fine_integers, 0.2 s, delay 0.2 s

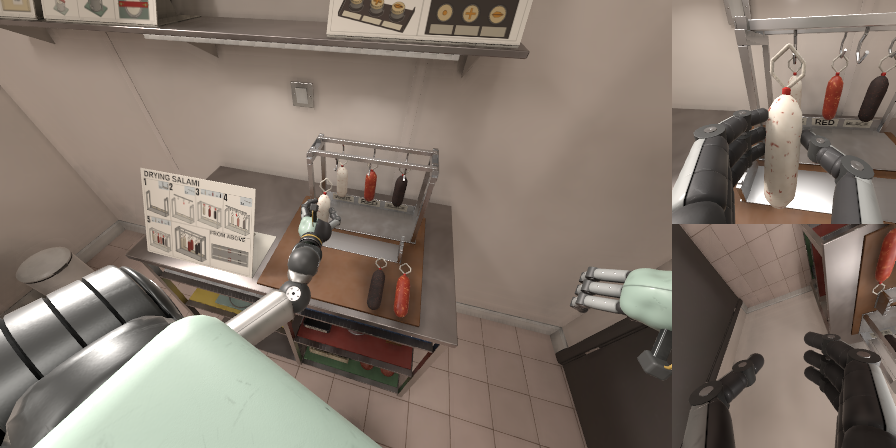R 525 -233 1198, 49 -1 -87, 1 100 -1, 45, tips 0 -32 145, 23 31 146, 0 31 147, -23 31 146. L 587 392 1048, 90 40 -16, 39 -92 -10, 35, tips 0 26 144, 23 -26 146, 0 -26 147, -23 -26 147. Base. Camera 121 43 1588, 58 37 -72, 54 -84 0
52508,-23340,119752,84,26272,-116,4546,0,-3242,14453,2303,3136,14636,0,3073,14673,-2303,3110,14645,58662,39209,104763,-21416,-3406,-17876,3512,0,2637,14405,2303,-2557,14642,0,-2646,14652,-2303,-2621,14655,0,0,0

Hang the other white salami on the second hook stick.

52584,-23358,119718,83,26284,-122,4581,0,-3240,14437,2303,3103,14630,0,3095,14645,-2303,3133,14620,64355,39891,104844,-19627,-2906,-20981,2055,0,861,13802,2303,-1618,14338,0,-1637,14325,-2303,-1593,14407,-3,-10,-3
